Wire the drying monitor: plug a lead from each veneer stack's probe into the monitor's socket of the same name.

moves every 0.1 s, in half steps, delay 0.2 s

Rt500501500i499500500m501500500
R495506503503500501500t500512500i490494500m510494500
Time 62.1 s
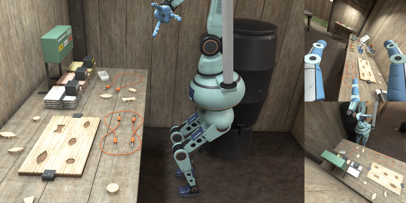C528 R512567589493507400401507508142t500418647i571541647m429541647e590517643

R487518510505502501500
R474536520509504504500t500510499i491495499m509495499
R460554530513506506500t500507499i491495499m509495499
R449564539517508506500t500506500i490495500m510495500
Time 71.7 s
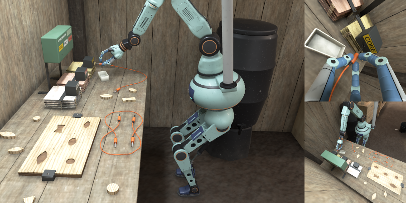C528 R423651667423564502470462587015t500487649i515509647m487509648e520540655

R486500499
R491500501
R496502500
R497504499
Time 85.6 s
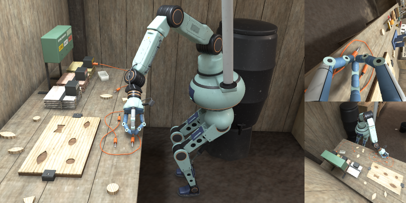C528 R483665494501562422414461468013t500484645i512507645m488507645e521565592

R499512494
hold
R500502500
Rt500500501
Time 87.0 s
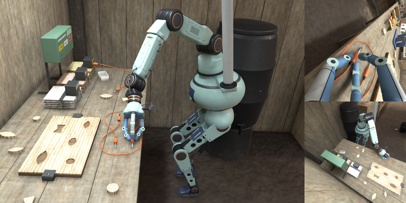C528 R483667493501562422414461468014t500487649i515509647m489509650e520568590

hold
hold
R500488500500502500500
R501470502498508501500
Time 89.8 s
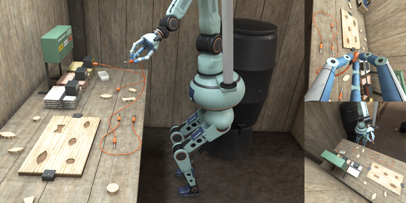C528 R481604557437551442422461549014t500486649i515509647m489508650e565518644

hold
R490508503500504500500
R476518507499508498500
R458532511501516497500
R443544517501524495500
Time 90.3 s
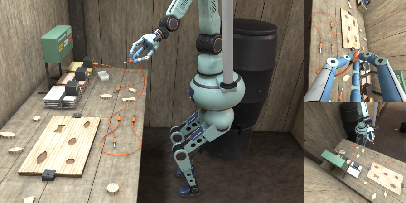C528 R479606558436551443423461551014t500486649i515509647m489508650e563518642

R433552523502528496500
R427560526502532496500
R427562526502534496500
R426564525505534497500
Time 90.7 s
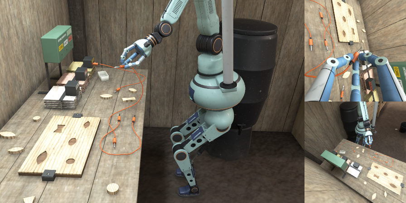C528 R466616562429554455432463563014t500486649i515509647m489508650e552522633

R428564524505534497500
R430566523505534497500
R430568520505534497500
R433572516505534497500
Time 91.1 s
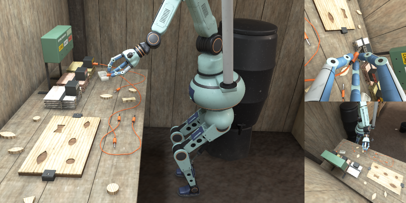C528 R452628567422557473446463576014t500486649i515509647m489508650e542528625

R441572514504534495500
R452564509504528495500
R466550506505522497500
R479534503503514498500
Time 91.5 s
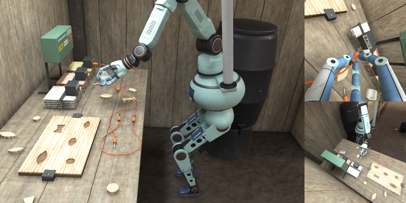C528 R436645571420561497467462587014t500486649i515509647m489508650e526543612

R492516502
R498506501500502500500
hold
hold
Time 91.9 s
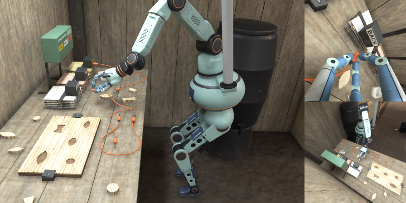C528 R432651572421562505474461588014t500486649i515509647m489508650e523548609

hold
hold
R493498500
R486498499
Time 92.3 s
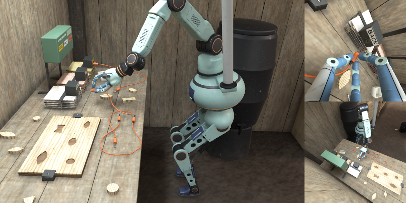C528 R432651572421562505475461588014t500486649i515509647m489508650e523548609

R476500498499498503500
R467500496500498504500
R466500497500498504500
R468500498
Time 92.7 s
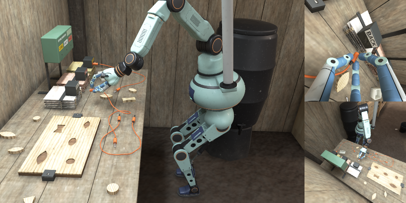C528 R428651572421561504474460588014t500486649i515509647m489508650e521550608

R474500499
R479500500
R484500500
R490500499
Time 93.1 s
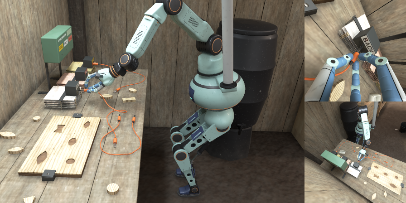C528 R422651571420559504474460588014t500486649i515509647m489508650e519553608

R496502500
R498504501
R500504500
hold
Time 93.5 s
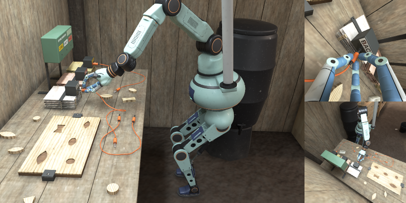C528 R420651571420559504474460588014t500486649i515509647m488508650e518554608

hold
hold
hold
hold
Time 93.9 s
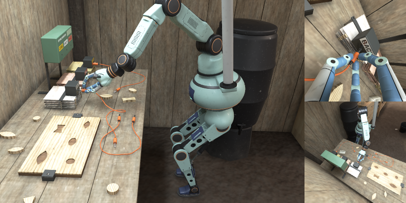C528 R420651571420559504474460588014t500486649i515509647m488508650e518554608

hold
hold
R498504501t500506497i497498500m505495497
R498508501i496498500
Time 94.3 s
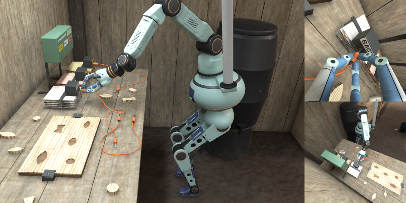C528 R420651571420559504474460588014t500486649i515509647m488508650e518554608

R498508501i496497500
R498508501i495497500
Rt500504498i495497500m505494497
R496506500i495497500
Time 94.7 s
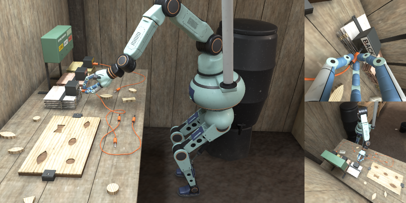C528 R420653571420559504475460588010t500487648i511506647m489510649e517554608

R496506500500500500500i495497500
R498506501t500505498i497498498m507493496
Rt500507497i496498497m509492495
hold
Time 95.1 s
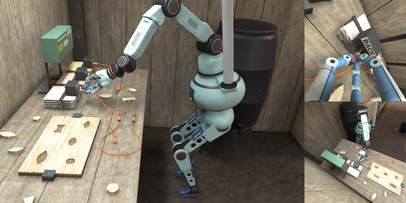C528 R420653571419559504475460588008t500487648i508505648m489510649e517555608

Rt500499500i500500501m499501500
hold
Rm498500500
Rt500499499i499499499m497499500
Rt500498500
hold
Rt500498500i499499500m500500501
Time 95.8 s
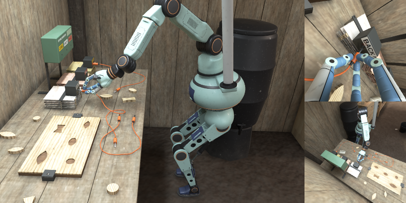C528 R420653571419559504475460588013t500485648i510505648m487511649e517555608

Rm501500500
Rt500498500
hold
Rt500498500m501500500
Ri499500500
Rt500498500
Rt500497500
R503504501
R509504499
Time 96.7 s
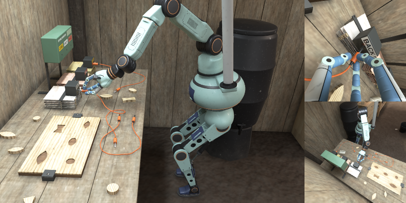C528 R420653571419559504475460588017t500480648i511506648m487511649e517555608

R511502498i498499499
R512502500
hold
hold
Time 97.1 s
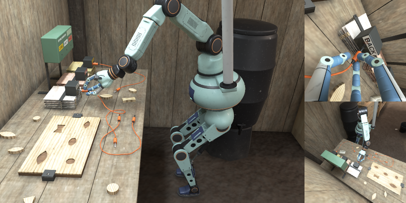C528 R422653571419559504475460588019t500478648i512506649m488511649e518554608

hold
Rt500511499i504503499m505493497
Ri506505499
Rt500512499i505505500
Ri501502498m505496497
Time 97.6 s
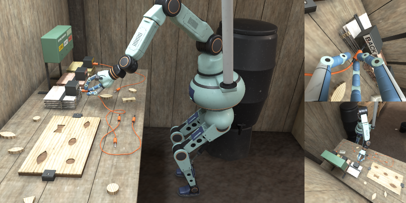C528 R422653571419559504475460588017t500480648i513507649m488509649e518554608

Rt500509498i497498499m507494497
Rt500511496m509492496
Rt500513494m509491495
Rt500514493m510489494
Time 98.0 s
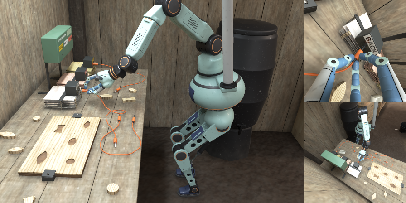C528 R422654571420559504474460588010t500490648i515510647m492506648e518554608

Rt500514491m509487492
Rt500513490i498498499m508485492
hold
R500500500t500499500m501496498
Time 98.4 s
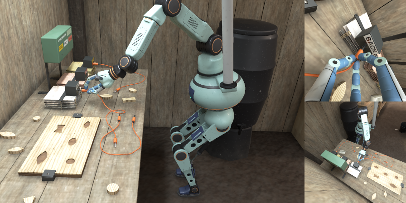C528 R422654571420559504475460588007t500492647i514509647m492507648e518554608

Rt500500502m503495497
Ri498497499m504493496
Rt500504501i497497499m507492495
Rt500507498m508491494
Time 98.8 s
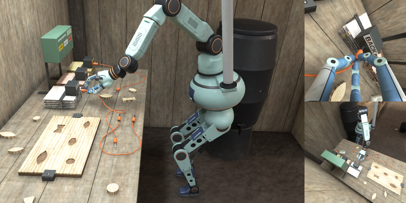C528 R422654571419559504475460588008t500489648i514508647m491506647e518554608

Rt500510495i498500499m510490493
hold
Rt500503497i500502500m502499500
Rt500505495i500502500m503498499
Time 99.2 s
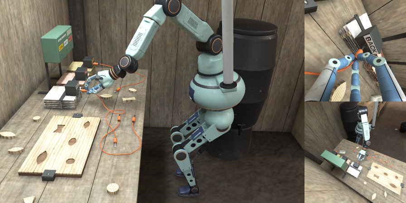C528 R422653571419559504474460588007t500490649i513507647m492505647e518554608

Rt500507493i500503500m504496498
R496498500t500508493m505494497
R493494500t500509494m506492496
R488494500t500510496i500499501m508490494
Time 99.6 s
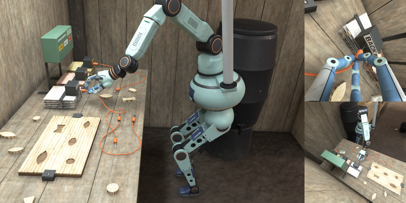C528 R422653571419559504475460588008t500491645i513509646m492506648e518554608

R484496500t500510498i500496501m510489493
R481500499t500510500i500494500m512489491
R478500501
R476500502
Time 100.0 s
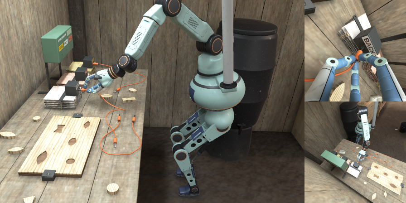C528 R421652571420559504475460588007t500492646i514509648m490504648e518554608

R473500502t500499498i497502498m505499497
R470500504t500498497i496504498m508498496
R471500503t500497495i495506497m511496494
R480500502t500499496i496505498m513495493
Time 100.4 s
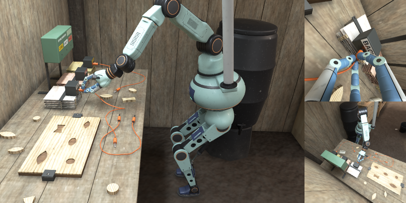C528 R418653571420560504474460588007t500492647i514507647m490506648e516556608

Rt500502499m516496493
R490496499t500507502i501498502m519498493
R496496498
R499496498
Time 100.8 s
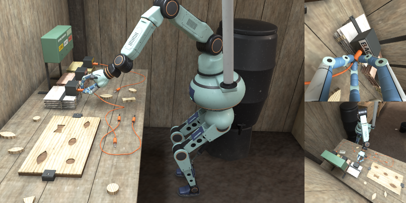C528 R416653572420560504474460588009t500488644i510512645m490502646e516556608

R501496502t500504500i502496500m504500498
R501496502t500505499i503494500m505498496
Rt500506497i503492499m506497494
Rt500508495i501497499
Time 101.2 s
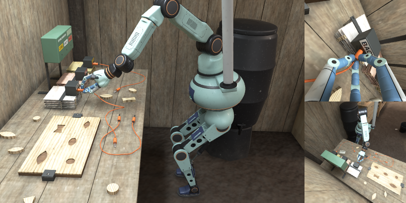C528 R417653571420559504474460588008t500490648i513509647m491506648e517555608

Rt500509494i499501500m509494493
Rt500497499i496503501m497500500
Rt500482499i507508500m486506500
Rt500480499i508509500m484507500
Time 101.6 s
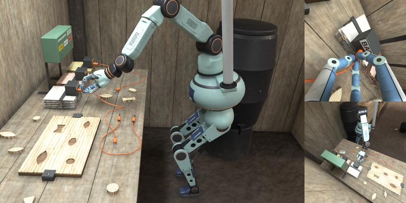C528 R417653571420559504474460588007t500491647i515505646m491507646e516555608

R502500499t500486499m488506500
Rt500498500i503503500m496502500
Ri501500500m501500500
Rt500503501i499499500
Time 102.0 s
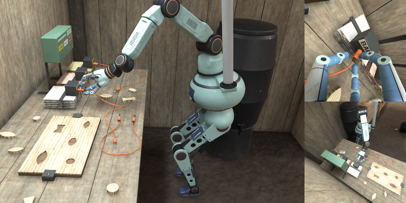C528 R417652572419559504475460588036t500472646i521513647m477513646e517555608

hold
hold
R507494500
R514488501
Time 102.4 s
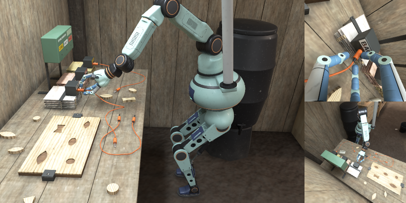C528 R417652571419559504475460588033t500475647i521512647m479512646e517555608

R525472499501500497500
R536460498
R544442500501500497500
R549430501500500496500
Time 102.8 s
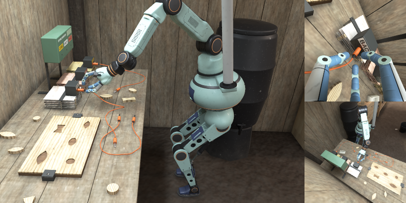C528 R423647571420560504474460588033t500475647i521512647m479512646e521550609

R553424499499498494500
R558422501500498493500
R564428499500498493500
R570430501499498491500
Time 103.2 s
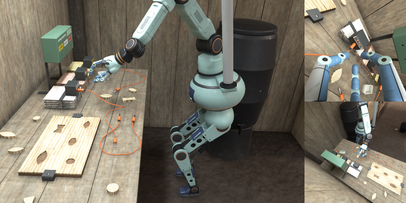C528 R434631571422563503472461588033t500475647i521512647m479512646e532537616

R573438502500498488500
R568450502500498488500
R556464500499496491500
R537478499500498493500
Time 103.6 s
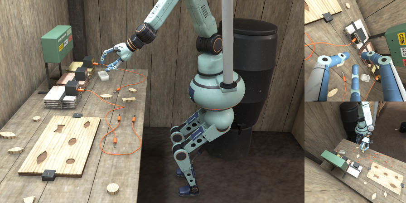C528 R450618572426568501467463587033t500475647i521512647m479512646e545527624

R519490501
R506496499501500497500
hold
hold
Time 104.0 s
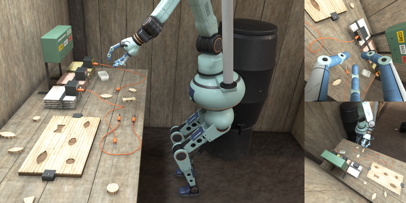C528 R455614572429570500465464587033t500475647i521512647m479512646e549525627

hold
R498492501e500492500
R498476501e500478500
R497460499e502462499
R497448499498500501500e503454501
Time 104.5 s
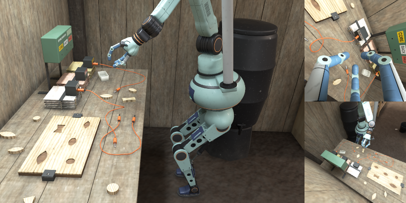C528 R455613572429570500465464587033t500475647i521512647m479512646e549523627

R497448499e503452501
R498452501e501452497
R498460501e497452495
R500460500e498450492
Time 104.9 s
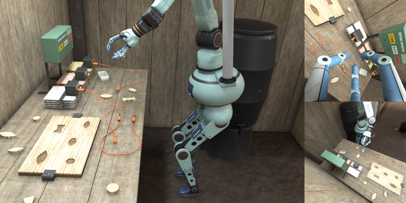C528 R455602571428570499465465587033t500475647i521512647m479512646e549513627

R500468500e497450490
R503484501502500499500e492458486
R504498500
hold
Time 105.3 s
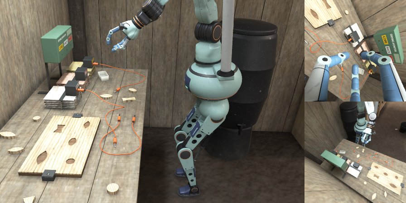C528 R454594572428570500465465587033t500475647i521512647m479512646e548502625

hold
hold
R498496501
hold
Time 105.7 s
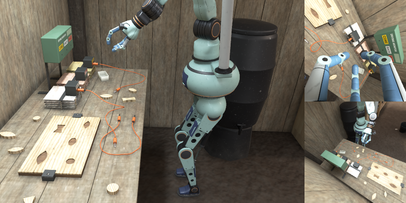C528 R456594572429570500465464587033t500475647i521512647m479512646e548502624

B500502500
B501505500
B501509500
B501512500
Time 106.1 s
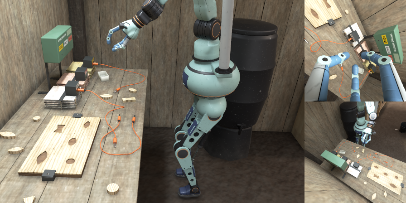C528 R455594571429570500465465587033t500475647i521512647m479512646e548502624

B501516500
B501519500
B501521500
B502523500
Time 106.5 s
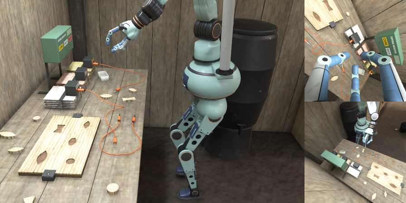C528 R455594566429570500465465587033t500475647i521512647m479512646e548502617

B502526500
B502529499
B502531499
B502533500
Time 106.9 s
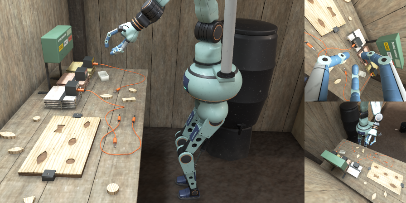C528 R454594555429570500465465587033t500475647i521512647m479512646e548502606

B502535500
B503536500
B503537500
B503539500
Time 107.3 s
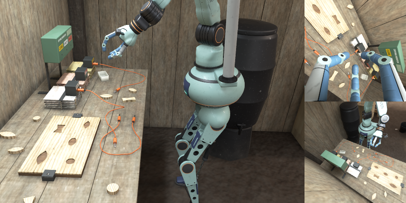C528 R454594540429570500465464587033t500475647i521512647m479512646e547502591

B502539500
B502539500
B503539499
B503539499
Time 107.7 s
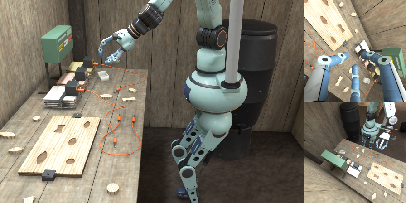C528 R453594523429570500465464587033t500475647i521512647m479512646e547502574

B503539500
B503538500
B502537500
B502535500
